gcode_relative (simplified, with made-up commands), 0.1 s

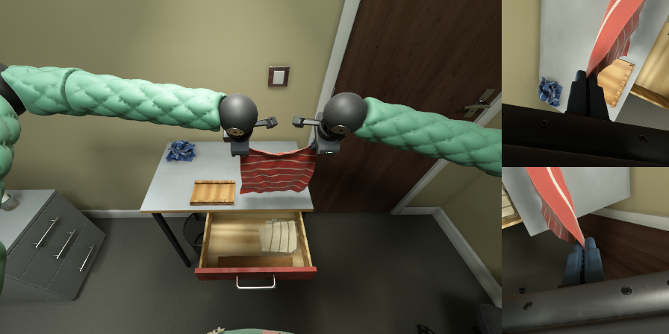R 642 -205 1089, 50 0 -87, 87 1 50, 2. L 641 28 1088, 50 1 -87, -87 0 -50, 2. Base. Head 0 46. Camera 144 -2 1515, 69 0 -72, 0 -100 0

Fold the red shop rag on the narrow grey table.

T1 G91 G1 X-2.0 Y-0.5 Z-6.6 A0.0 B0.8 C0.0 S0.9
T2 G91 G1 X-0.9 Y0.2 Z-5.6 A0.0 B0.8 C-0.5 S0.0
